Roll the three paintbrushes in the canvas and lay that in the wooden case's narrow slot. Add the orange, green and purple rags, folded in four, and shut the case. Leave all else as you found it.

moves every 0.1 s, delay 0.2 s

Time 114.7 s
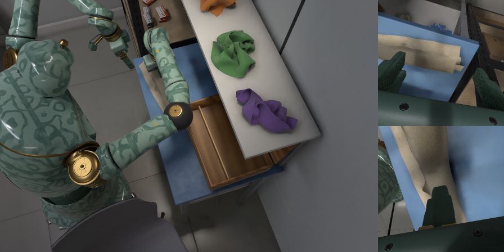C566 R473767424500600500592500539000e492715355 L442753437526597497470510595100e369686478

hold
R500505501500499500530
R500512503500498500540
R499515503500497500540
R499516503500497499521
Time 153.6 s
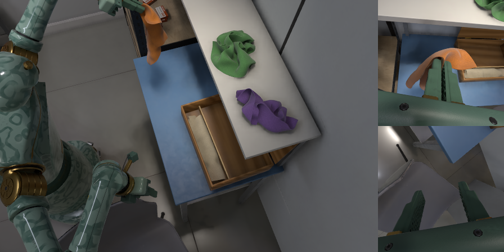C566 R466752303537593497593462496050e420714239 L466679428576565507509500400003e389686472

L513500468500505500500 B501510525
L513500469500505499500 B501509524
L512499470500505499500 B500508523
L511499470500504500500 B500508522
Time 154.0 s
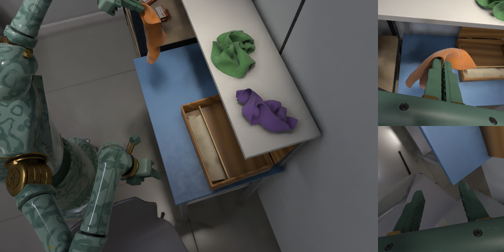C566 R469752318538593499593462502050e428714250 L465680429576565508510500400003e387684472

L510499473500504500500 B500508521
L510499475500504500500 B501508519
L509500478499504500500 B501507517
L509500478500504499500e513502487 B501506516
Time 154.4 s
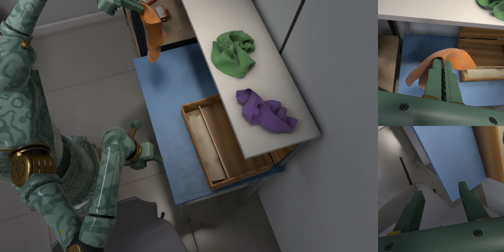C566 R470752330538593502592462508050e433714260 L465679429576564508510500401003e385682472

L507499481500503499500e511501488 B500505515
L506499484500502500500e509499488 B500505512
L504499487500502500500e507500491 B500504510
L503499491 B500503508
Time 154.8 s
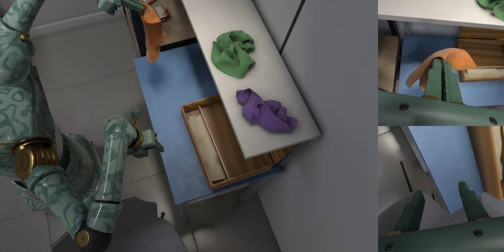C566 R470752339537593504592462513050e437714267 L465680429576564508510500401003e384683472

L503499493500501499500 B500502506
L501499495
L500499498500501500500
hold
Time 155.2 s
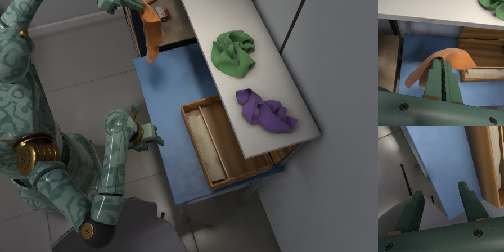C566 R470752344537593505591462515050e439714272 L465679430576564508511500401003e383683471

hold
hold
hold
hold
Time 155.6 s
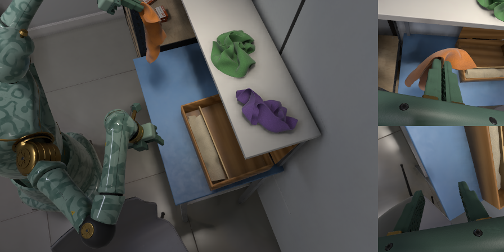C566 R470752344537593505591462515050e439714272 L465679429576564508510500400003e383683471

hold
hold
hold
hold
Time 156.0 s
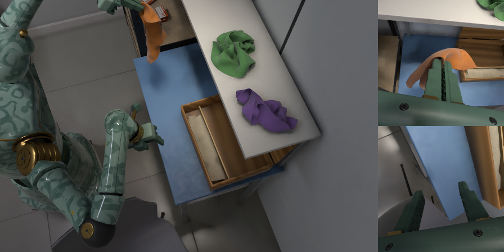C566 R470752344537593505591462515050e439714272 L465679429576564508510500400003e383683471

hold
hold
R501495503502493498500 L500503497
R503490506504487496500 L500507495
R504487507505484494500 L500509494
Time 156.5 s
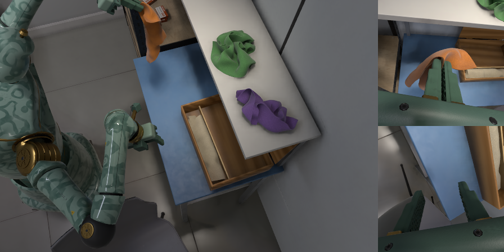C566 R470752344537593505591462515050e439714272 L465679430576564508510500400003e383683471

R504487507505483494500 L500508495
R503488507505483495500 L501508495500501500500
R503488508506483495500 L501508494
R503488508506484495500 L501508494
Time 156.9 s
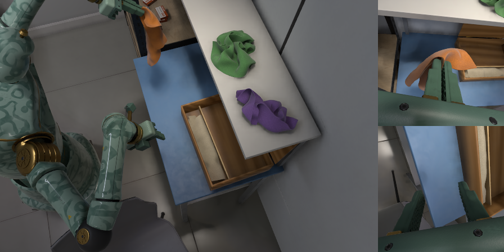C566 R472748347541589518584455531050e436716268 L465683428576564508510500401003e384684471

R503487507505484494500 L501508494
R503487507505484494500 L500508495
R502487507505483495500 L500508495
R502487507505483495500 L500508495
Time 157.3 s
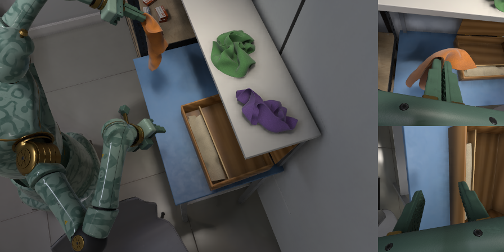C566 R473743350542584535570446546050e433719265 L466686425576564507509500400003e385686471

R502487507505484495500 L501509494
R502487507506484495500 L501509494500501500500
R502488507506483495500 L501509495
R501488507505483494500 L500508495
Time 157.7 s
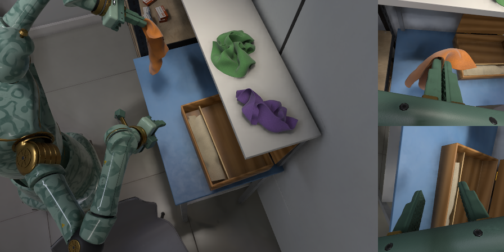C566 R474737353538578550553438557050e430721263 L466690423576564507509500400003e386687471

R501487507505484494500 L500507495
R501487507505484495500 L500504497
R501487508506484495500
R502484512509485496500
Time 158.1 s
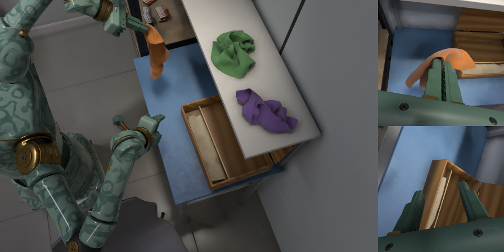C566 R475732356530571564533430563050e429722262 L467694421576564507509500400003e388689471

R502481516512486498500
R502479519513487499500
R502478520514488499500
R503478519514488499500e510495509
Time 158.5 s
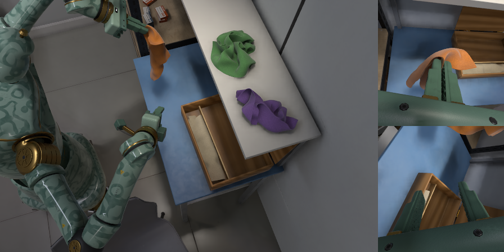C566 R476726361518561577516421559050e431721263 L467694421576564507509500400003e388689471

R502478518514487499500e511494509
R502478518514487499500
R503478518514488499500
R503478518514488499500
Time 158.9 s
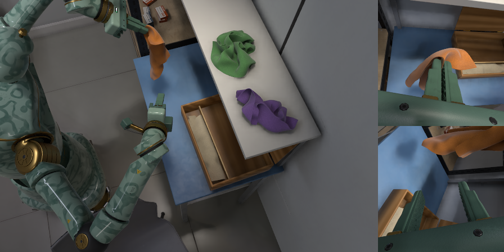C566 R478717369503545589505411545050e435719267 L467694421576564507509500400003e388689471

R501479516513489499500 L499499499
R500486510509493500500
R500494504504497500500
hold
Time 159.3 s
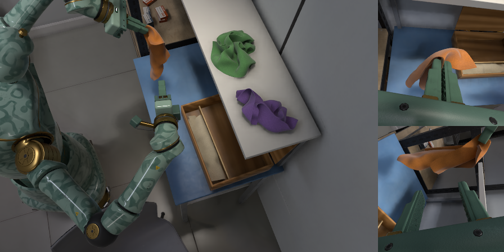C566 R479708376487527595497404527050e441719273 L467694421576564507509500400003e388689471

hold
hold
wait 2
R496491514500500505497
R492482528500499510494
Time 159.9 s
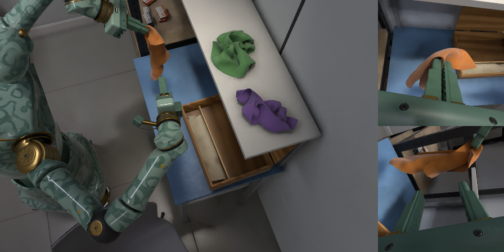C566 R479707377485524596496403524050e443719274 L467694421576564507509500400003e388689471

R491477537500499513500e515484524
R492476536501500513500
R492476535501500513500
R491479534501500512500
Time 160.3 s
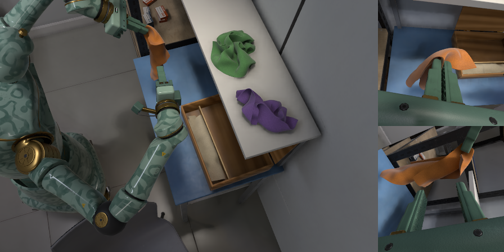C566 R477701387481522596507403524044e447716281 L467694421576564507509500400003e388689471

R490488535501500508500
R490499535501500503497
R490505535
R491505532
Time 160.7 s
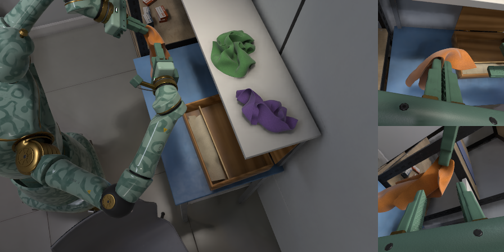C566 R474693402478518596523405523044e452711291 L467694421576564507509500400003e388689471

R494503520
hold
hold
hold
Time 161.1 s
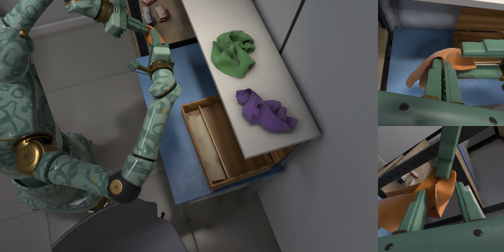C566 R471695414477517596523405523041e456710299 L467694421576564507509500400003e388689471

hold
hold
hold
hold
hold
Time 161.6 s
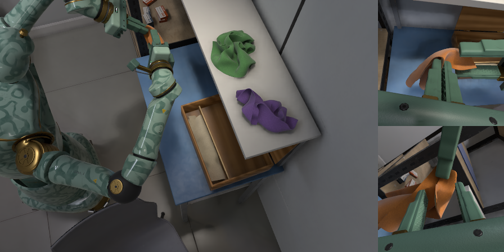C566 R471695414478517596523405522041e456710299 L467694421576564507509500400003e388689471

R499499500500500500460
hold
hold
hold
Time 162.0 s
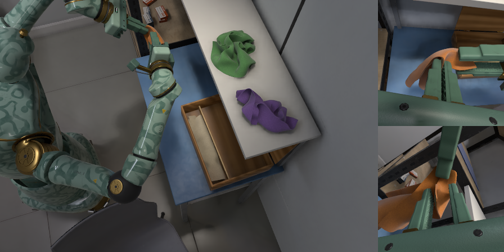C566 R471695414478517596523405522009e455710299 L467694421576564507509500400003e388689471

hold
hold
hold
hold
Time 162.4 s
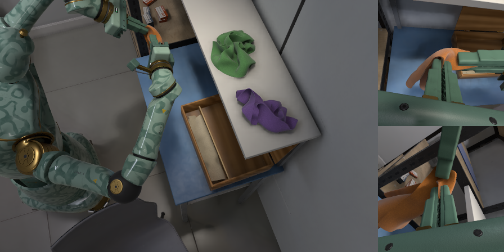C566 R471695414478517596523405522002e455710299 L467694421576564507509500400003e388689471

hold
hold
hold
hold
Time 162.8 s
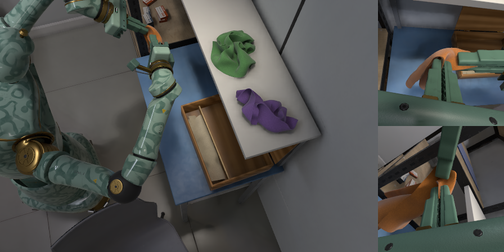C566 R471695414478517596523405522002e455710299 L467694421576564507509500400003e388689471

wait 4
L499499500500500500510
L498499501500500500513
hold
L496499501500500500513
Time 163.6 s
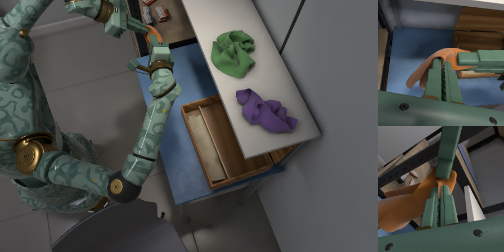C566 R471695414478517596523405522002e455710299 L467694421576564507509500400008e388689471

L487495504
L476490506500500500512
L469487508
L470489507500501499503
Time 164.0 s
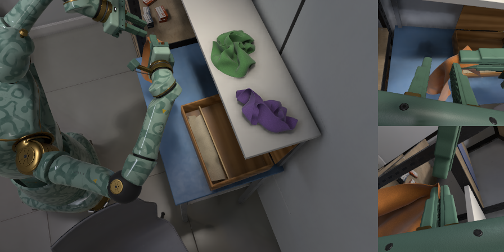C566 R471696414478517596524405522002e455710299 L465694422576564507509500400029e387689472

L479502503499505496500
L489516498499509491504
L494524496499512489500
L494524495498513488505
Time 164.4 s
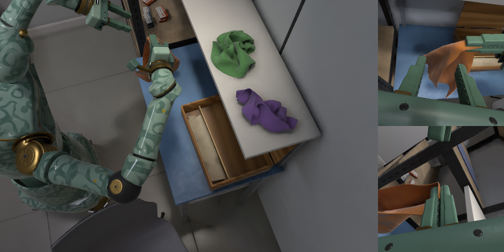C566 R471695414478517596523405522002e455710299 L454691424578562504506499400044e380688479

L493523495498513488500
L493523495498512488503
L493523495498512489500
L493523495498513489504
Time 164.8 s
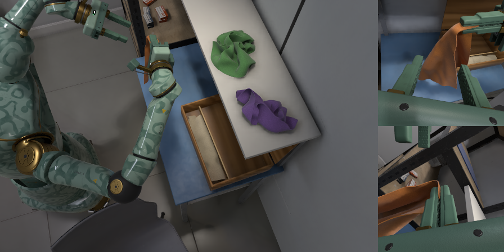C566 R471695414478517596523405522002e456710299 L451701423587548488488498401053e379703491

L492524495499513488500
L492522495499512488500
L495514496499508493500
hold
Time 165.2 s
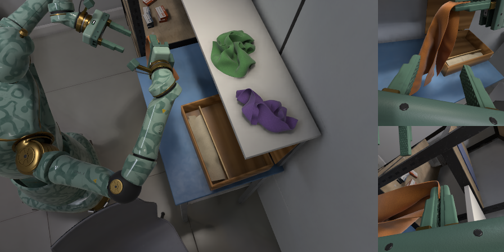C566 R471695414478517596523405522002e455710299 L449711421590532472470499404060e375721498

hold
L499499500
hold
hold
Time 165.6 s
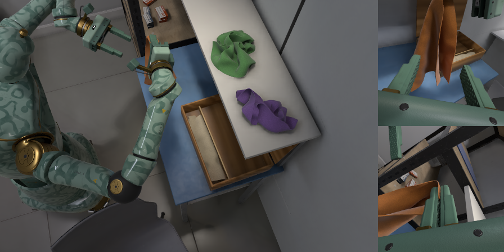C566 R471695414478517596523405522002e455710299 L448714420590526465464500407060e373728500

hold
hold
hold
R499499500499501500500
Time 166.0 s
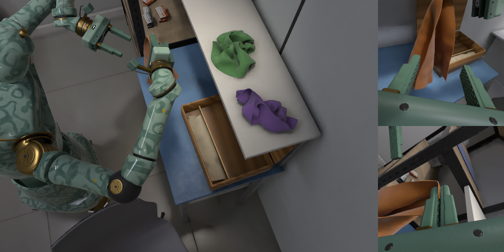C566 R471695414478517596523405522002e455710299 L448714420590526465464500407060e373728500

hold
R500498500498502500500
R501498500496503500500
R501497501495504500500e498492501
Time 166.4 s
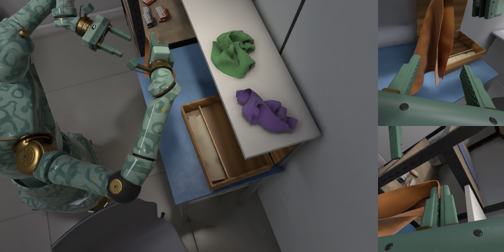C566 R471695414478518596524406523002e455710299 L448714420590526465464500407060e373728500

R502497501494506501500
R503497502493507501500e497489501
R502497501491509501500e496486502
R502497501490511502500
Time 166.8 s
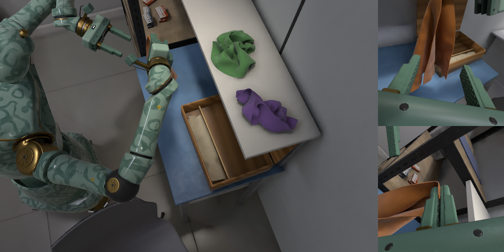C566 R472695415484524596526408528002e454706300 L448715420590526465464500407060e373728501

R504498501488513504500e494482504
R505498500486515505500e493478508
R505499499483518507500e490471512
R505498498480523510500e485463517
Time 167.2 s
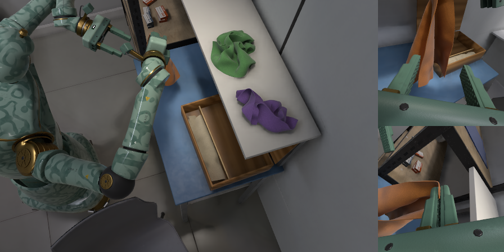C566 R473694415497537593534413536002e452700301 L448714420590526465464500407060e373728500

R505499497477528514500e483459528
R506499496476531518500e481461535
R504499495478531521500e481465541
R502500495480531523500e483473545
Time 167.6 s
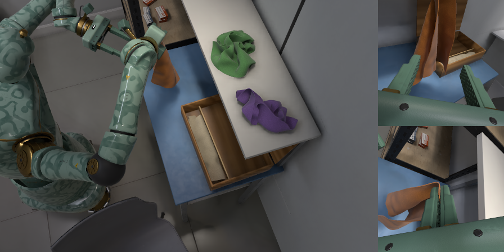C566 R476694415517562577559431543002e447686308 L448714420590526465464500407060e373728500

R500499495483530524500e486482547
R498499496486529525500
R498499497490527526500
R497497498493526526500
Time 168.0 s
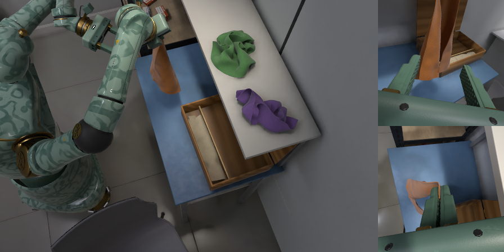C566 R478693412519586547591467523002e441675326 L448714420590526465464500407060e373728500

R496497499495525525500
R496496500498526526500
R496495501501529528500
R497493502504533530500
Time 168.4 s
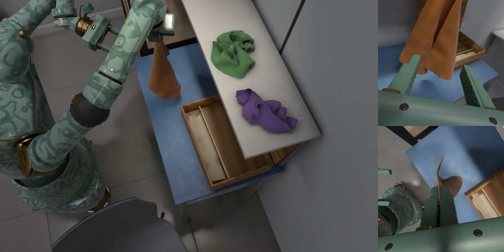C566 R477693411500594533599504488002e438675343 L448714420590526465464500407060e373728500

R499492503506531528500
R500493503508525522500
R501494502508520516500
R501492501508519513500e515503465
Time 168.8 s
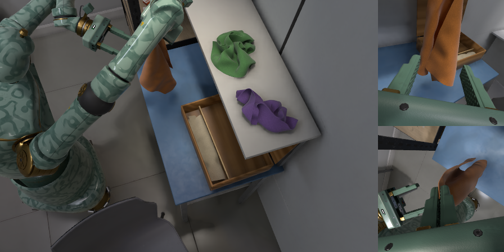C566 R476690413479588542575542449002e440680351 L448714420590526465464500407060e373728500

R501492502508518512500e514506467
R502492503508518510500e512508467
R503492502509519510500
R503491501509519509500
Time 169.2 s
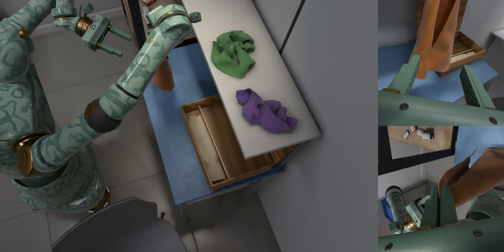C566 R477688414476577558548562438002e445682338 L448714420590526465464500407060e373728500

R504492501508518507500
R504492501508517506500e507509476
R504492501507516505500e506511479
R504493500506516504500
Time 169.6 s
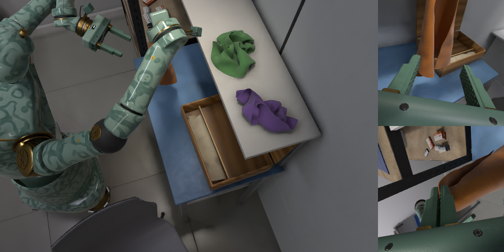C566 R478685415484567573524574437002e449685326 L448714420590526465464500407060e373728500

R504493500506515504500
R503493500506513503500
R504494499504511502500
R503495499503509501500e501503493
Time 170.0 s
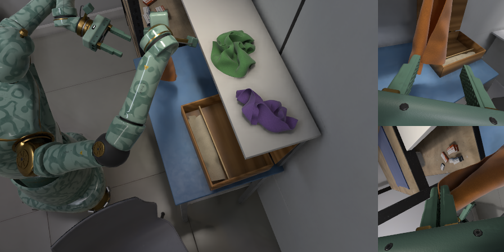C566 R480682415498559581505581441002e450688317 L448714420590526465464500407060e373728500

R502496500503508501500
R502496500502506501500
R501497499501504501500
R500498499501503500500
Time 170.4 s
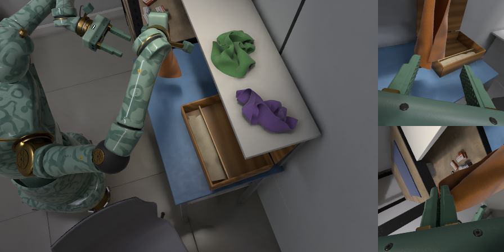C566 R482680415508554584495584446002e450689314 L448714420590526465464500407060e373728500

hold
hold
R499499500
hold
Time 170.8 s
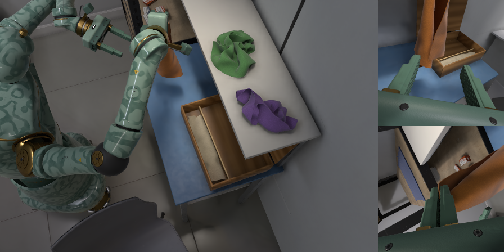C566 R482680415512553584493585448002e450688313 L448714420590526465464500407060e373728500

hold
hold
hold
hold
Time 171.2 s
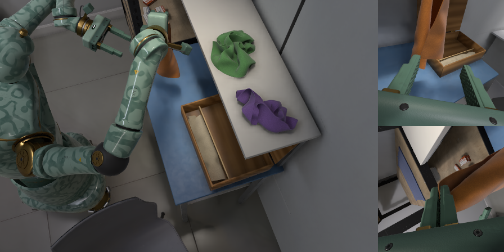C566 R482680415512553584493585447002e450688313 L448714420590526465464500407060e373728500

hold
hold
hold
hold
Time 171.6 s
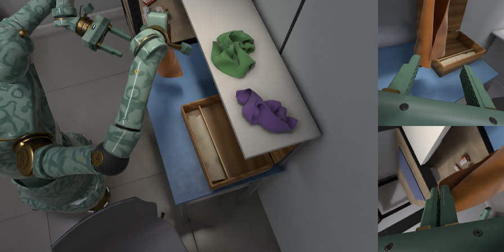C566 R482680415512553584493585447002e450688313 L448714420590526465464500407060e373728500

hold
hold
hold
hold
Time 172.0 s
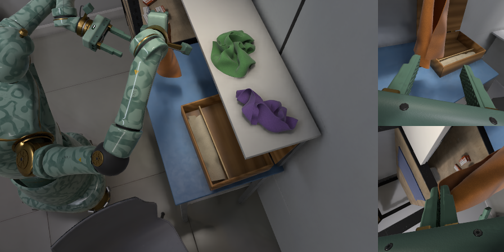C566 R482680415512553584493585447002e450688313 L448714420590526465464500407060e373728500

hold
hold
hold
hold
